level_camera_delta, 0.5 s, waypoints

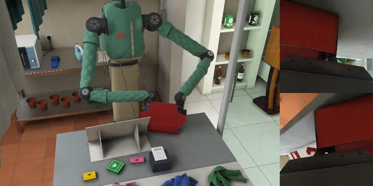R 43 1320 1591, -11 74 -66, 99 0 -16, 9. L 260 1319 1553, -11 75 -66, 99 0 -16, 9. Base. Camera 2138, -1 55 84, 100 2 0

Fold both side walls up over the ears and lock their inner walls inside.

R499519501500500500499 L500518502500500500499 B500500500
